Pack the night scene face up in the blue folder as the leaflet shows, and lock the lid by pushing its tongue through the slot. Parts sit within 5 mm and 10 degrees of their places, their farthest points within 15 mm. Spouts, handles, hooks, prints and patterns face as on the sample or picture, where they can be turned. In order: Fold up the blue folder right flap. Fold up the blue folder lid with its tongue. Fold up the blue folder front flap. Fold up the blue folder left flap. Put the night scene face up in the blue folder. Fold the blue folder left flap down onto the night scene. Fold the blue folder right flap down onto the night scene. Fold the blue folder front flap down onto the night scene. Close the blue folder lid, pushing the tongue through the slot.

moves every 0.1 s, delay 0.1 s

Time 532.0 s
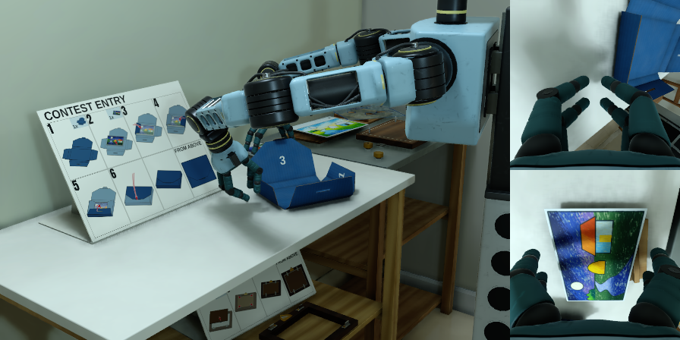C518 R509646744500600500575500566111t518420623i519580623m481579623r481420622e582570727 L494641637542588521579453540016t519516631i519484631m481484631r481516631e508571561

hold
hold
Rt500506504i500494504m500495503r500504503
hold
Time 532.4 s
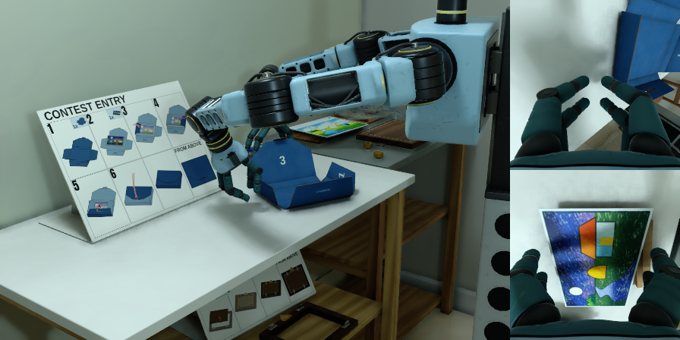C518 R509648744500600500575500566111t518420623i519580623m481579623r481420622e581571727 L494641637542588521579453540016t519516631i519484631m481484631r481516631e508571561

Rt500506504i500494504r500505503
Rt500506504i500494504m500496503r500505504
Rt500506503i500494503r500505503
Rt500507503i500494503m500497502r500504503
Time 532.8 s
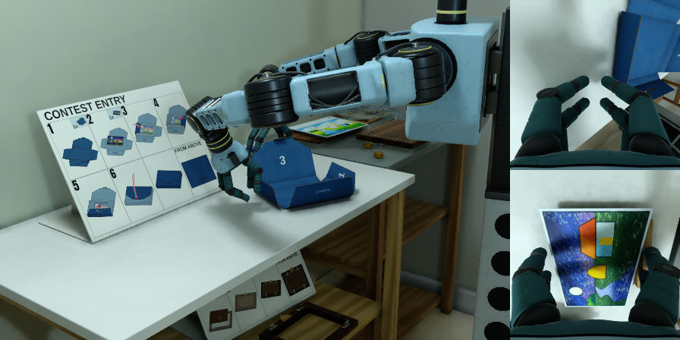C518 R509648744500600500575500566111t518428628i519573627m481574626r481426626e581571727 L494641637542588521579453540016t519516631i519484631m481484631r481516631e508571561

Rt500507502i500494503m500496503r500506503
Rt500504502m500495503r500505503
Ri500495502r500506503
Ri500500499m500494503r500505502
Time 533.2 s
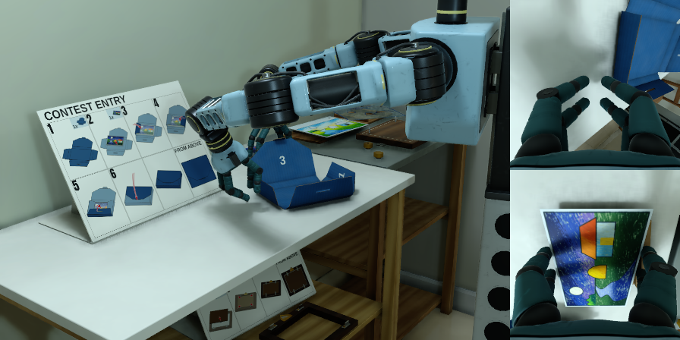C518 R509648745500600500575500566111t518434631i519570629m481571628r481431630e581571727 L494641637542588521579453540016t519516631i519484631m481484631r481516631e508571561

Rm500494503r500505501
Rt500501500m500494502r500499500
Rm500496501r500502501
Rt500505502i500493503m500490503r500508503
Rt500510503i500487505m500485505r500516504
Rt500512504i500484506m500481506r500518505
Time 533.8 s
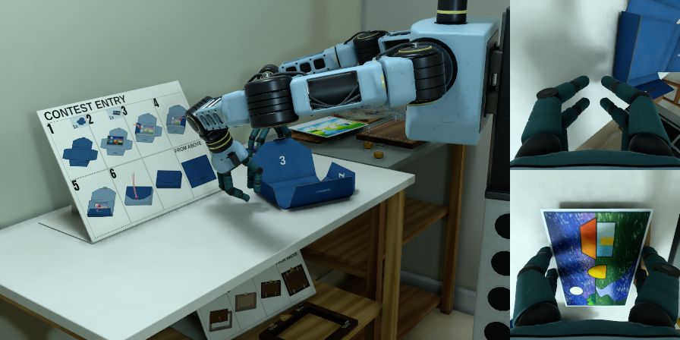C518 R509648744500600500575499566111t518435631i519569628m481569629r481435631e581571727 L494641637542588521579453540016t519516631i519484631m481484631r481516631e508571561

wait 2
R502496499
R502490499m500481506
R501483499e500490502
R501478499
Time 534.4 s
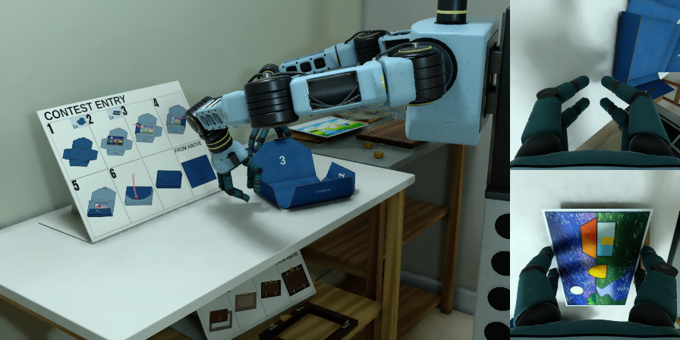C518 R509647744500600500575500566111t518436632i519569629m481568630r481436632e582570727 L494641637542588521579453540016t519516631i519484631m481484631r481516631e508571561

R501474499 L501499499
R502474499
R501480500
hold
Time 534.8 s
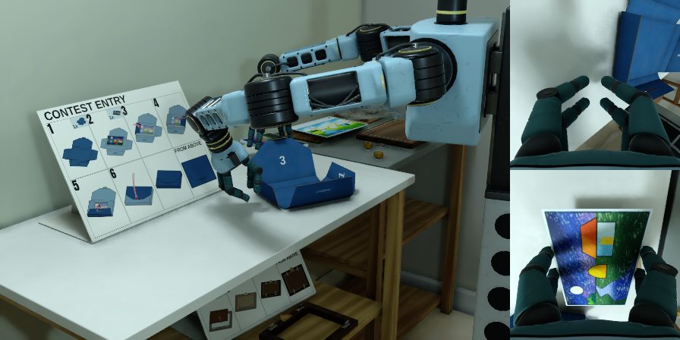C518 R509639744500600501575500566111t518436632i519569629m481568630r481436632e583566729 L494641637542588521579453540016t519516631i519484631m481484631r481516631e508571561

R501496499
hold
hold
hold
R502487496500507500500
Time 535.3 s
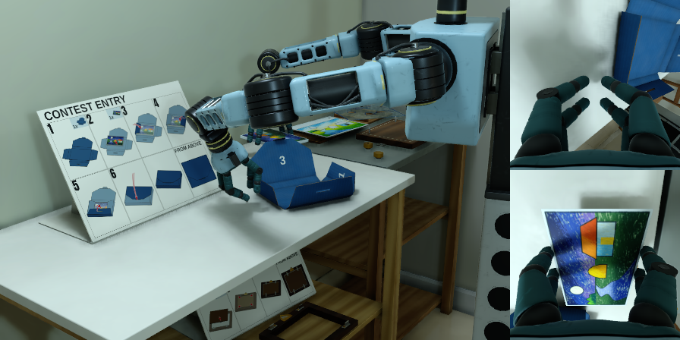C518 R509637744500600500575500566111t518436632i519569629m481568630r481436632e583565729 L494641637542588521579453540016t519516631i519484631m481484631r481516631e508571561

R502475492500514500500
R503464489500519500500
R503461486500521500500
R505463482499522500500
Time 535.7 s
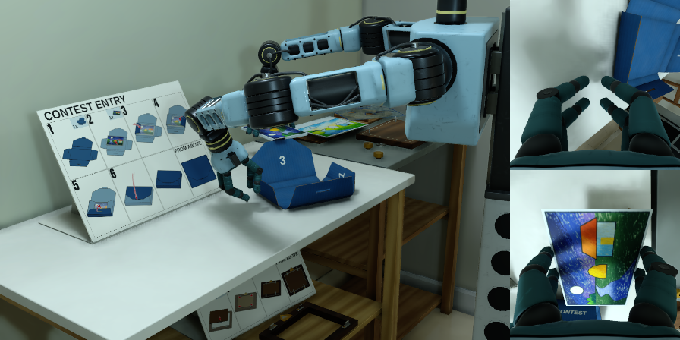C518 R510629742500600500584500554111t518436632i519569629m481568630r481436632e585562730 L494641637542588521579453540016t519516631i519484631m481484631r481516631e508571561

R506469477499523500500
R508477470499523500500
R509484464500523500500i500486505
R512491458500523499500
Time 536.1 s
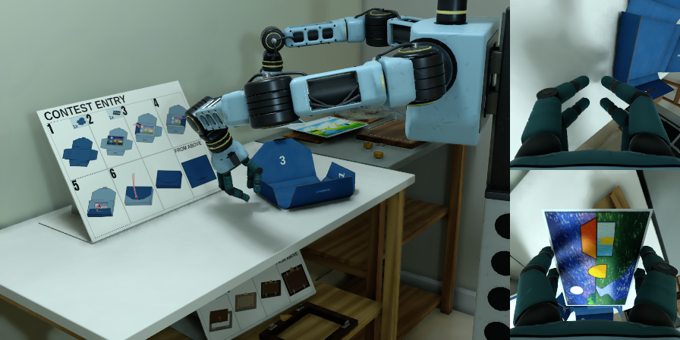C518 R512619734499600500596501529111t518436632i519569629m481568630r481436632e588557732 L494641637542588521579453540016t519516631i519484631m481484631r481516631e508571561

R513495455500523499500
R514498453499523499500e503495501
R514499452499523500500e501494500
R514499451499523500500
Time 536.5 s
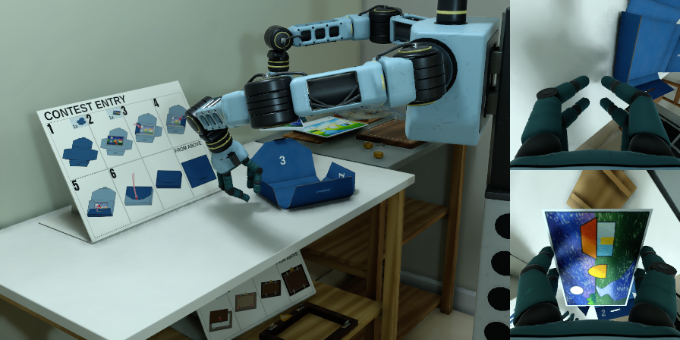C518 R516617719500600501600500502111t518436632i519569630m481568630r481436632e591555734 L494641637542588521579453540016t519516631i519484631m481484631r481516631e508571561

R514500451499523499500
R514500452499522499500
R514501453499522500500
R514501455500523500500i500487504m500481506
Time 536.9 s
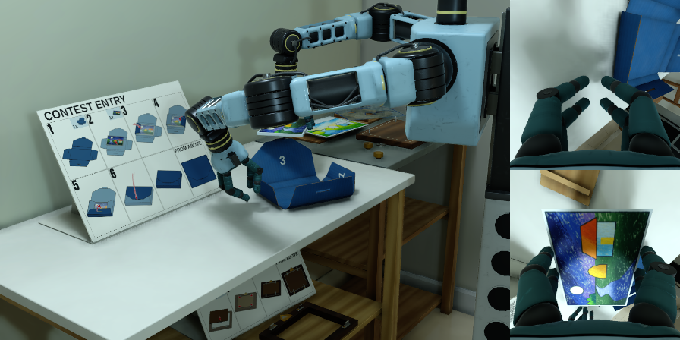C518 R520617703500600500597500475111t518436632i519569630m481568630r481436632e590553733 L494641637542588521579453540016t519516631i519484631m481484631r481516631e508571561

R514501457500523500500
R515502459499523499500
R515502460499523500500
R515503461499523500500
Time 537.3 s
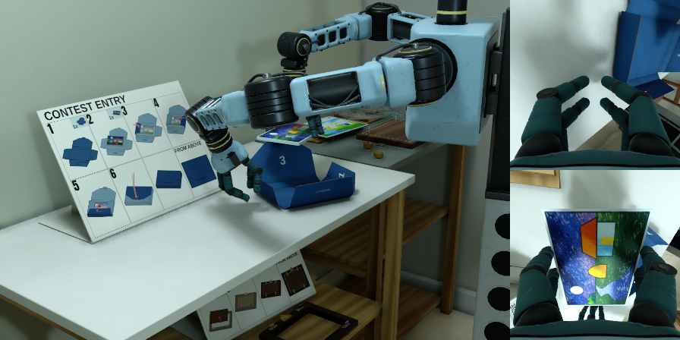C518 R525618689500600500586500450111t518436632i519569629m481568630r481436632e588553732 L494641637542588521579453540016t519516631i519484631m481484631r481516631e508571561

R514504462500523500500
R514509465500523500500
R513515467499523500500
R512525472499523500500
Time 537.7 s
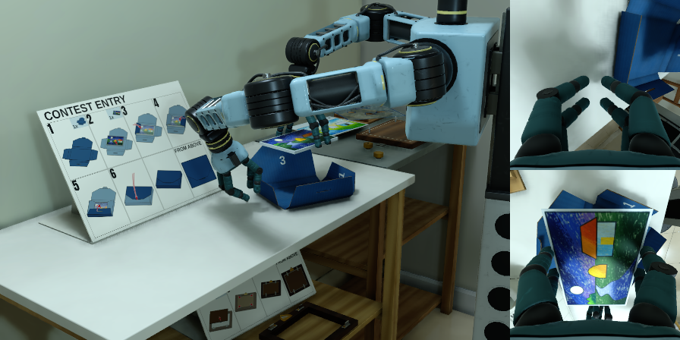C518 R529620676500600501570501428111t518436632i519569629m481568630r481436632e584553729 L494641637542588521579453540016t519516631i519484631m481484631r481516631e508571561

R509535478499522500500e487512491
R508545484499518499500 Le500498502
R505549490500514500500
R503547495500509500500
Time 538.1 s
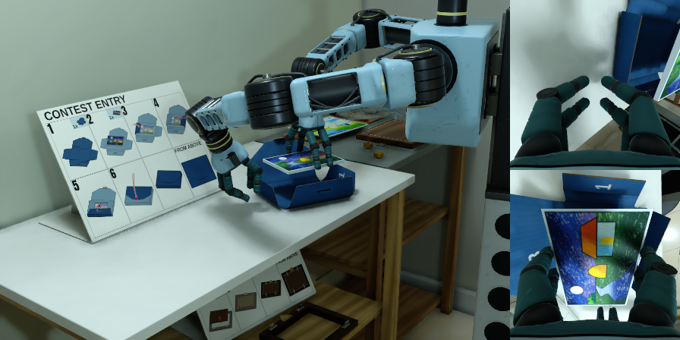C518 R532633669500600500550500413111t518436632i519569629m481568630r481436632e579557726 L494641636542588521579453540016t519516631i519484631m481484631r481516631e508571561

R502541498
R502528500
R501515500
R501505500
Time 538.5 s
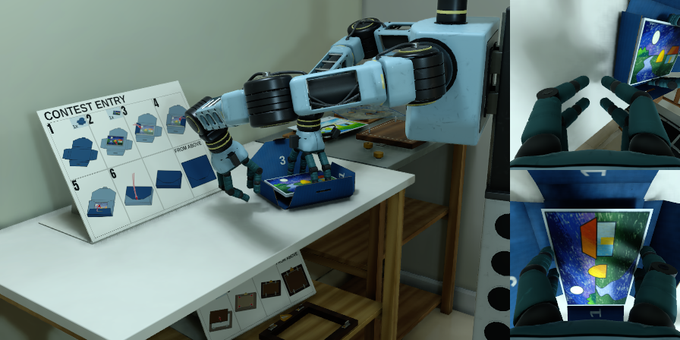C518 R533646668501600500545500411111t518436632i519569629m481568630r481436632e577563724 L494641637542588521579453540016t519516631i519484631m481484631r481516631e508570561

hold
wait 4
R501499501
hold
hold
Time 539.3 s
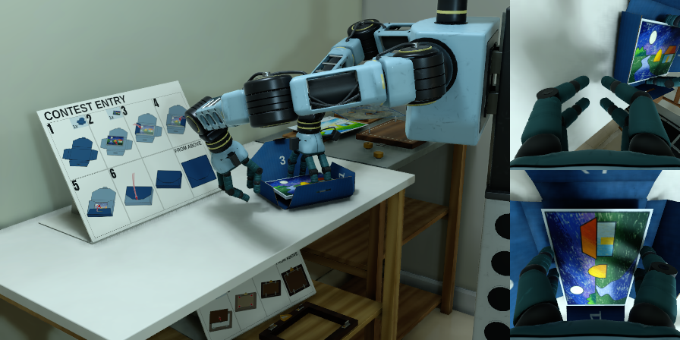C518 R533647668500600500545500411111t518436632i519569629m481568630r481436632e577564724 L494641636542588521579453540016t519516631i519484631m481484631r481516631e508570561

hold
R500505500
R500510501500499500500
R500512501
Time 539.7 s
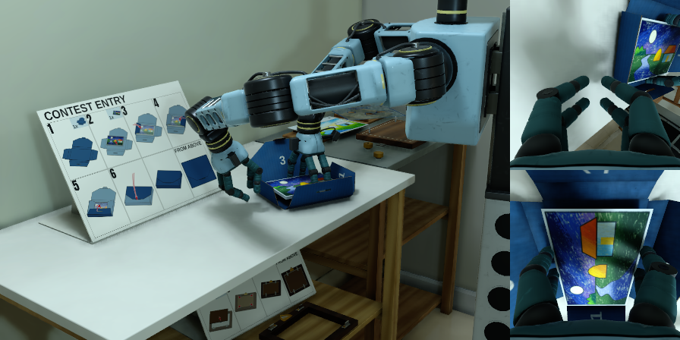C518 R532647668500600500545500411111t518436632i519569629m481568630r481436632e577564724 L494641637542588521579453540016t519516631i519484631m481484631r481516631e508570561

R501510501
R501508500
R501507500t500508502i500491503m500485505r500511503
Rt500503501i500497501m500495502r500504501
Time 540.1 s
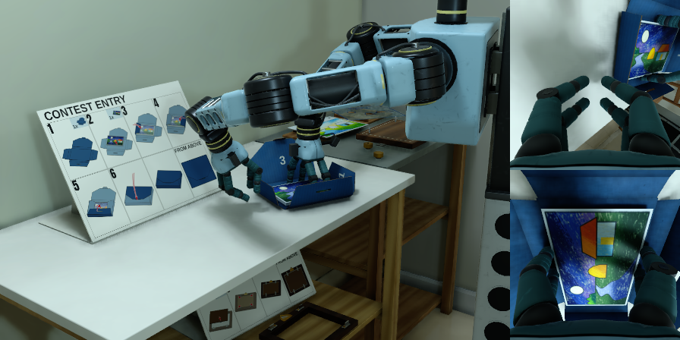C518 R532651669501600500546500411111t518436632i519569629m481568630r481436632e576566723 L494641637542588521579453540016t519516631i519484631m481484631r481516631e508570561

Rt500499500i500501500m500501500r500499500
Rt500497499i500503498m500503498r500497499
Rt500496498i500503498m500503498r500496498
R501500500
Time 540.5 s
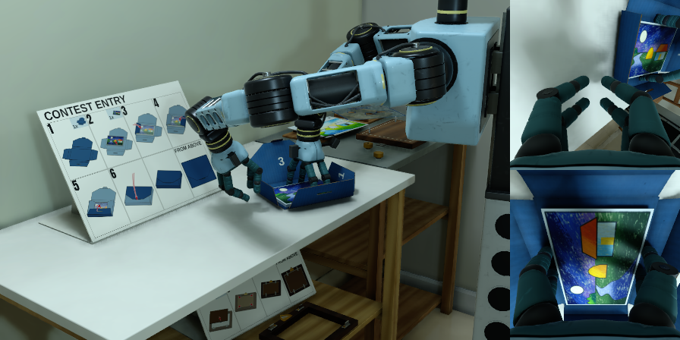C518 R532652669500600500546500411111t518434631i519571628m481571629r481434631e576566723 L494641636542588521579453540016t519516631i519484631m481484631r481516631e508570561

Ri500500499
Ri500498502m500502499
Ri500498501m500502499r500498499
Rm500501499
Rr500499500
Rm500499500
hold
Rr500501500
hold
R501497500
R501492500
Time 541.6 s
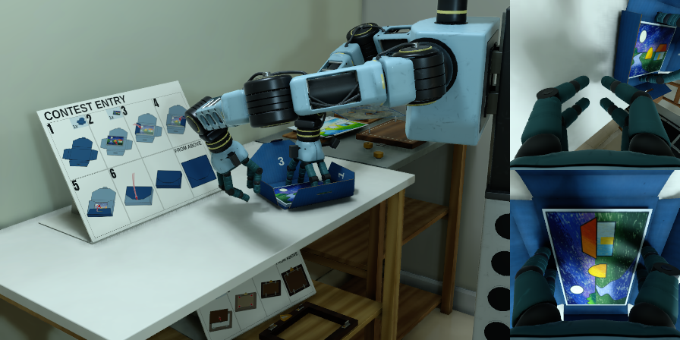C518 R532652669500600500546500411111t518432630i519570628m481572627r481431629e576566723 L494641636542588521579453540016t519516631i519484631m481484631r481516631e508570561

R501484500t500499499r500499499
R501475500t500498499m500499501r500498499
R501470500500497500500
R501468500500492500500i500501500r500498499
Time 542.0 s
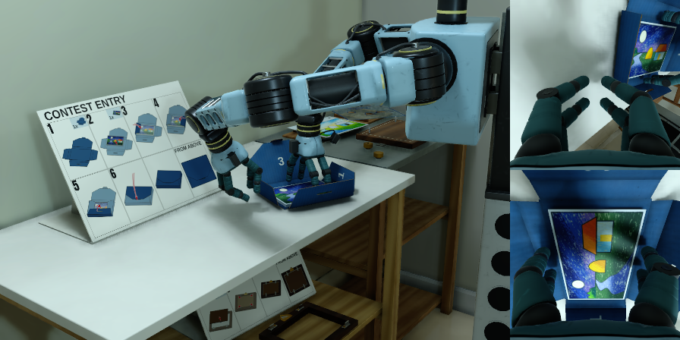C518 R532647669500600500546500411111t518431629i519570628m481572628r481431629e577564724 L494641637542588521579453540016t519516631i519484631m481484631r481516631e508570561

R501473500500486500500t500498499m500501500r500497499
R502481501500481500500r500498499
R502488502500478500500
R503491502500477500500i500501500
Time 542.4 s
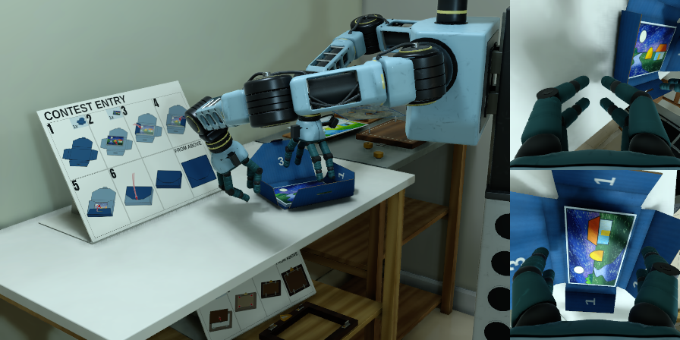C518 R533638669500600500557500418111t518429628i519571628m481572628r481429628e578560726 L494641636542588521579453540016t519516631i519484631m481484631r481516631e508570561

R503493502500477500500
R503493502500477500500
R503494503500477501500
R503494504500477501500
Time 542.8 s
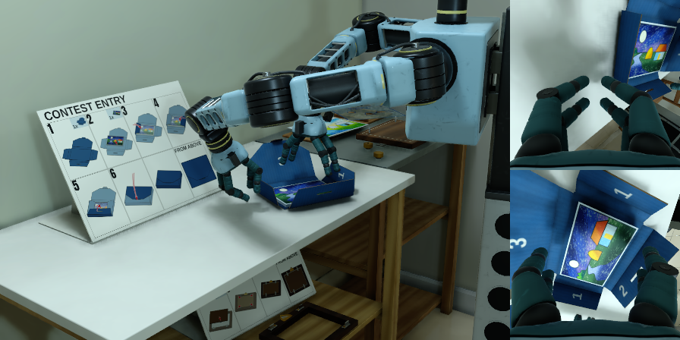C518 R533635670500600500577500437111t518428628i519572628m481573628r481428628e579559727 L494641637542588521579453540016t519516631i519484631m481484631r481516631e508570561

R504494504500477502500
R505494505500477502500
R506495506500477503500
R507496507500477503500
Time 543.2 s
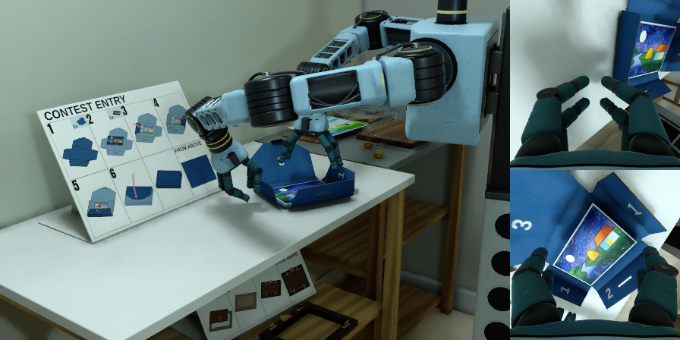C518 R534634671498600500592501460111t518428628i519572628m481573628r481428628e582558728 L494641637542588521579453540016t519516631i519484631m481484631r481516631e508570561

R508497507501477503500e510495506 L503501501
R508497508501477504500e512495507 L508503503
R508497508500477504500e515497509 L512505505
R508496509500477505500e517497510 L514506506
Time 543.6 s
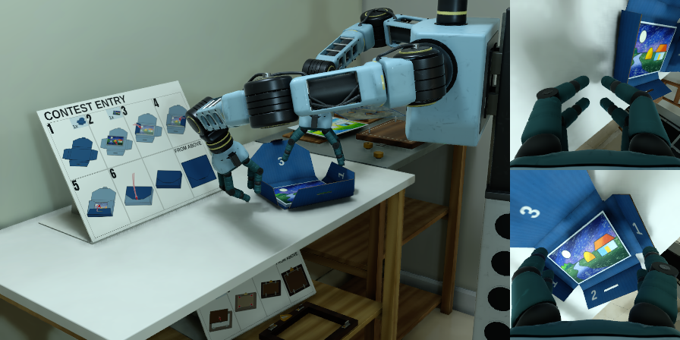C518 R536633674495600499599505487111t518428628i519572628m481573628r481428628e586556731 L494641637542588521579453540016t519516631i519484631m481484631r481516631e508571561

R509497509500477505500 L515507507
R509497509500478505500 L514507507501501500500
R509498509500478504500 L512506505
R508498509500478504500
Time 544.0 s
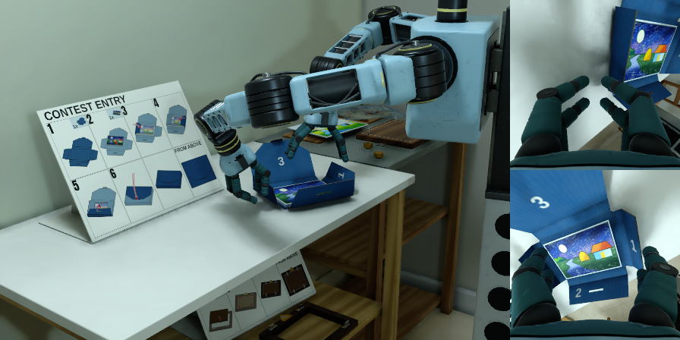C518 R539631677489599497598511514111t518428628i519572628m481573628r481428628e592555735 L499644639542588521579453540016t519516631i519484631m481484631r481516631e508571562

R508503508500479504500 L504501501500500500500
R507510507500481504500
R505518505500486503500
R503524503
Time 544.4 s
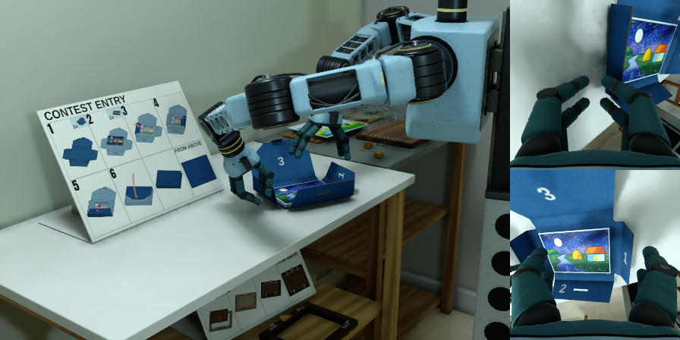C518 R541632680486599494591516538111t518428628i519572628m481573628r481428628e599556737 L501644640542588521579453539016t519516631i519484631m481484631r481516631e508571563

R501523501500497501500 L500500499
R500516499
R500508499
hold
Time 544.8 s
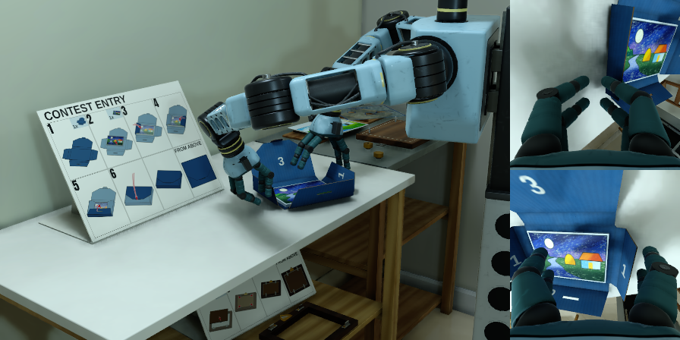C518 R541640680485599492588517545111t518428628i519572628m481573628r481428628e599560738 L500645640542588521579453540016t519516631i519484631m481484631r481516631e508572563

hold
hold
R495500497 L505500502
R489499495 L510500505
R483498492 L518499509
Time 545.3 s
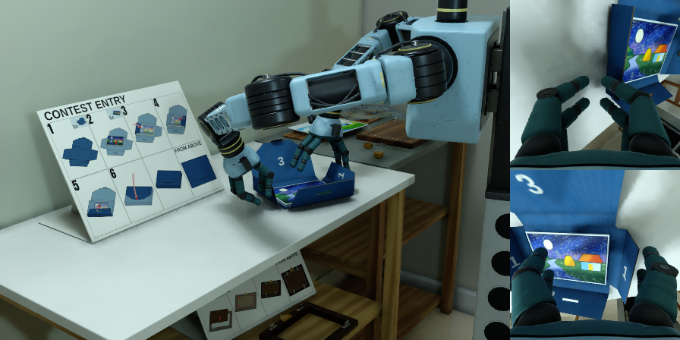C518 R541641680484598492588517544111t518428628i519572628m481573628r481428628e598560737 L501645640542588521579453540016t519516631i519484631m481484631r481516631e508572563

R480496490 L523498511
R479498489500500499500 L526499512
R480500489501500498500 L524503511
R482505490502500497500m500499500 L520507509
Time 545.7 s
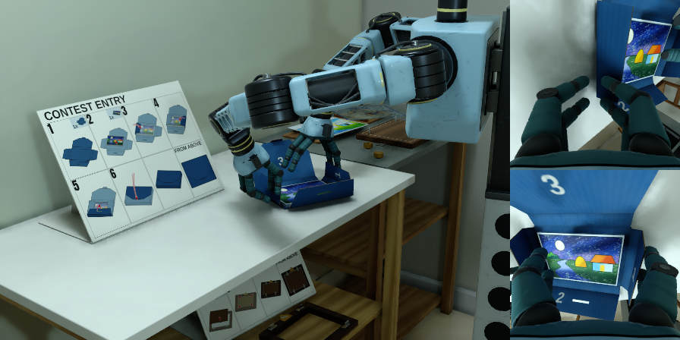C518 R534640677485599492588517544111t518428628i519573628m481573628r481428628e592560734 L507645644542588521579453540015t519516631i519484631m481484631r481516631e508571564

R484508491502500496500 L515510507
R487511492503500495500 L511509505t500501500
R489513493504500493500i500499500 L507508503
R492513495504500493500 L504505501
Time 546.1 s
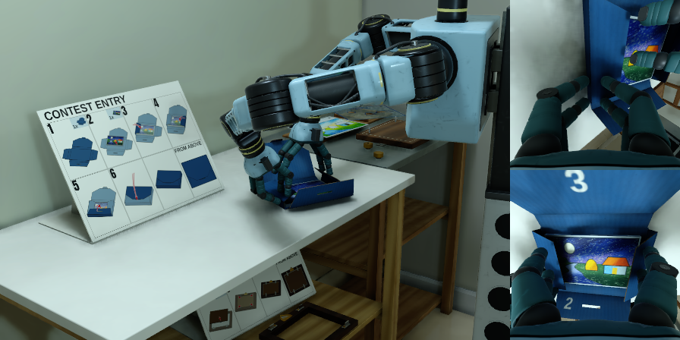C518 R529642675490599495589511545111t518428628i519573628m481573628r481428628e583561729 L513647647542588521579453540015t519516631i519484631m481484631r481516631e508573566

R494512496504500493500
R497509497503500495500i500499500
R499506498
R500503499i500499500
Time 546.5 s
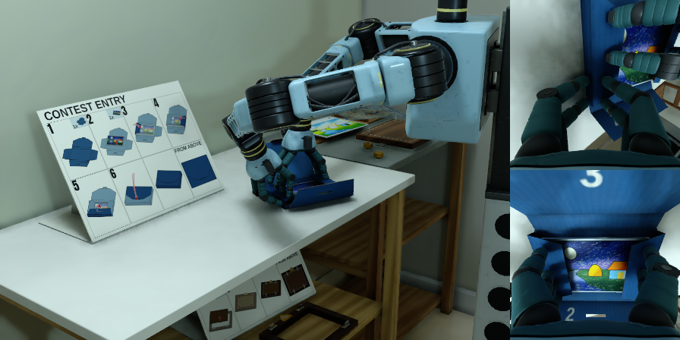C518 R526647673499600499589501545111t518428628i519572628m481572628r481428628e577564724 L514649647542588521579453540016t519516631i519484631m481484631r481516631e509574566

R501501500500500500500
hold
Ri500499500
hold
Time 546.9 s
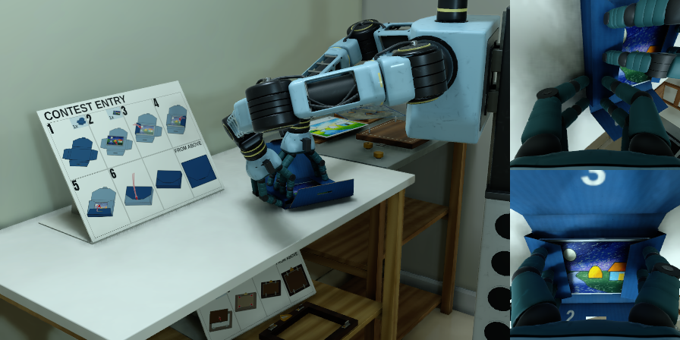C518 R526647673500600500589500545111t518428628i519572627m481572628r481428628e576564723 L514649647542588521579453540016t519516631i519484631m481484631r481516631e509574566

hold
L494494495499499503500
L487490490498498505500
Ri500500501 L486488483497493506500
Rt500498499i500502499m500501499r500498499 L490489479497488505500
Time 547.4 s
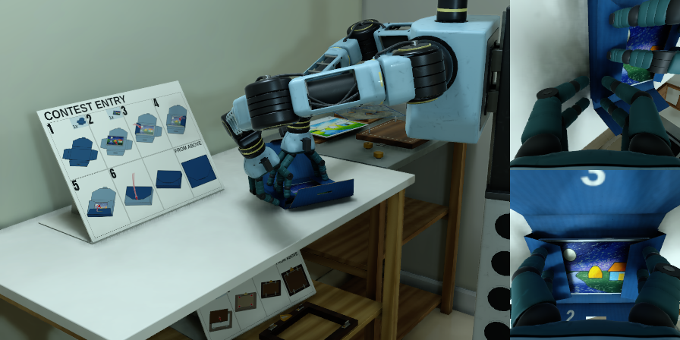C518 R526647673500600500589500545111t518428628i519572627m481572628r481428628e576564724 L511647645539590520580456541016t519516631i519484631m481484631r481516631e508572565

R500500499 L497492476497482504500
R500501499t501498499i500502499m500502499r500497499 L501493475498479503500
Rt501498499r500498499 L503495475498477502500
L504496476498476501500
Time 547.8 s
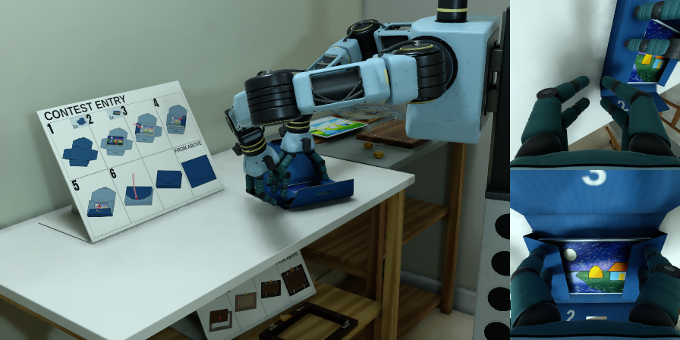C518 R526648673500600500589500545111t519426627i519574626m481574627r481426627e576564723 L509644637530592525571461559016t519516631i519484631m481484631r481516631e508568555

L505497476498476501500e506489471
L506496477498477501500
Rt500501500 L507496480499477501500
Rr500501500 L508497482499476501500
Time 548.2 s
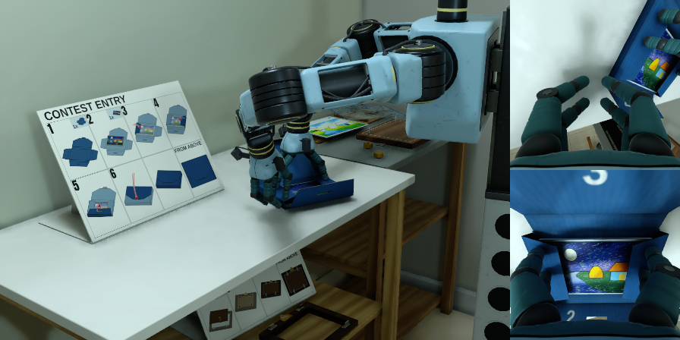C518 R526648673500600500589500545111t519425626i519575626m481575626r481425626e576564723 L510643630520593530553464577016t519516631i519484631m481484631r481516631e510564544

L510497486499476501500
Ri500499501 L512497488499476501500
Rm500499500 L514498492499476500500
Ri500498501m500498501 L516498494499476500500
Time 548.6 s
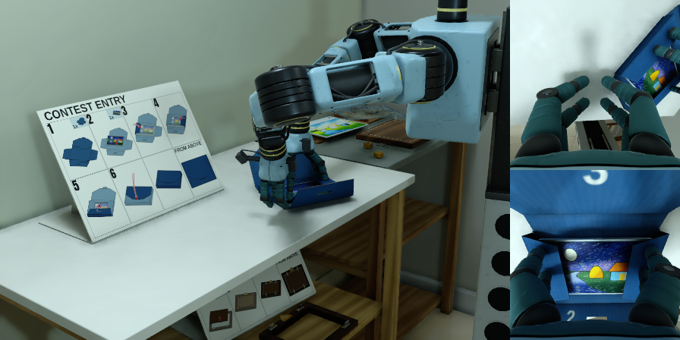C518 R526648673500600500589500545111t519425626i519575626m481575626r481425626e576564723 L513642625510594534529465589016t519516631i519484631m481484631r481516631e513563536

Rt500504502i500493503m500493503r500506503 L517499497499476500500
Rt500507503i500487505m500488505r500511505 L518499500500476500500
Rt500507503m500488505r500511505 L520499502500476500500
Ri500493503m500493503r500508503 L521499504500476499500e496503508
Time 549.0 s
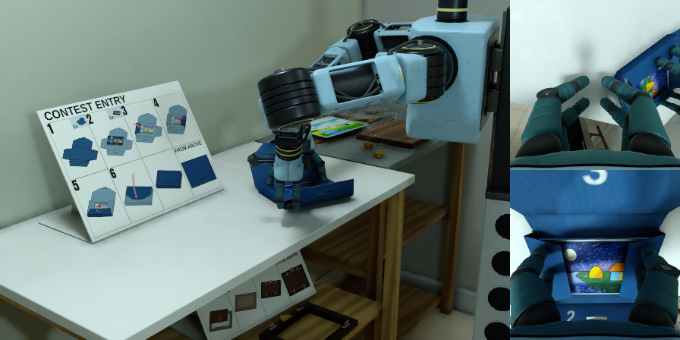C518 R526648673500600500589500545111t519430628i519568629m481568629r481430628e576564723 L518642624500594534503466594016t519516631i519484631m481484631r481516631e515563533

Rt500501500i500499500m500499500r500503501 L522499505500476499500e495505511
Rt500498500i500503499m500503499r500499500 L521499506500476499500
Rt500497499i500505498m500505498r500497499 L521499506500476500500
Rt500501502i500502500m500502500r500499501 L520500507501477500500
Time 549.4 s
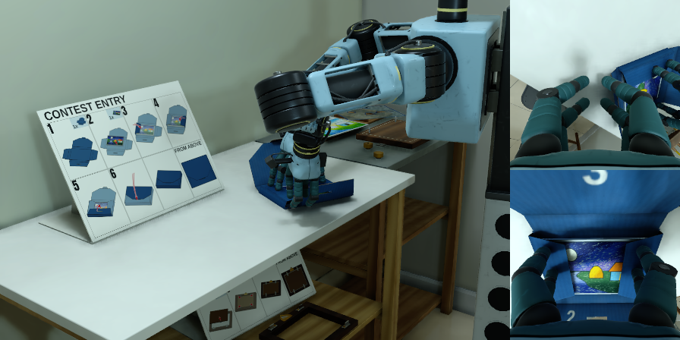C518 R526648673500600500589500545111t519431629i519566630m481565630r481433630e576564723 L525642625491594533477466591016t519516631i519484631m481484631r481516631e513565536

Rt500496498i500509496m500509496r500492497 L513500513502482500500
Ri500509496m500509496r500492496 L504501519503487501500
Rt500495497i500510495m500510495r500491495 L495501525505493502500
Rt500498499i500507496m500507496 L490500527506497503500
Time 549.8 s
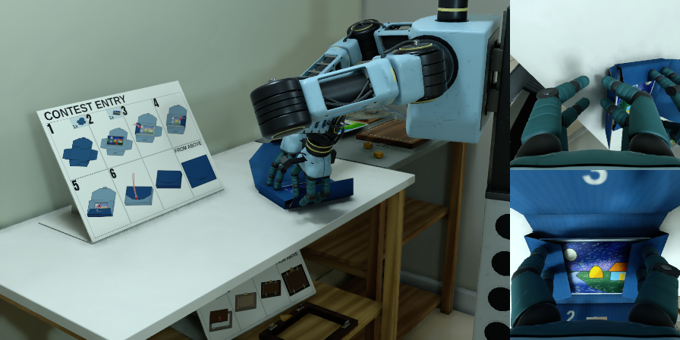C518 R526648673500600500589500545111t519427627i519573627m481573627r481427628e576564723 L529642630484593532459464584016t519516631i519484631m481484631r481516631e511570543

Rr500496497 L489502526507499503500
Rr500499499 L489504525507500504500
Rr500502501 L490509522508500504500e499508511
Rt499501500i500499500m500499500r500503502 L491512518507500504500
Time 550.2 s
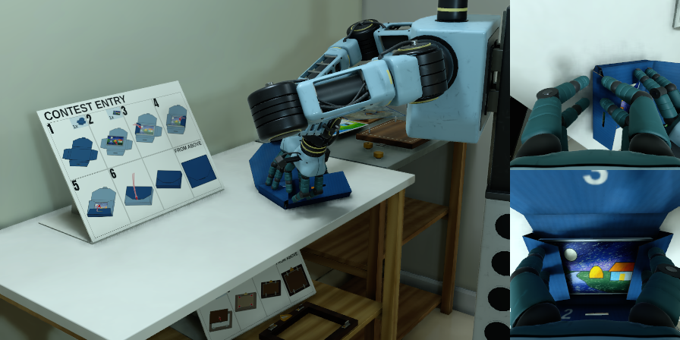C518 R526648673500600500589500545111t519425626i519578624m481578624r481423625e576564723 L524643639480590539459456580016t519516631i519484631m481484631r481516631e510572548

Ri500498501m500498501 L494513514502500501500
Ri500497501m500497501 L496511510496500498500
Ri500497502m500497502 L498508506494500497500r500501500
L499505503
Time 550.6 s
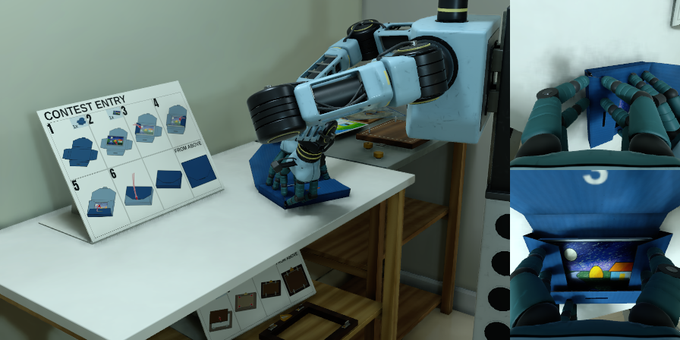C518 R526648673500600500589500545111t518426626i519576625m481576625r481425626e576564723 L522647644480589540459455579016t519516631i519484631m481484631r481517631e510574552

Rr500501501 L499502501498500499500
Rt500500501i500499501m500499501 L500501500t500499500
Rr500502501
hold
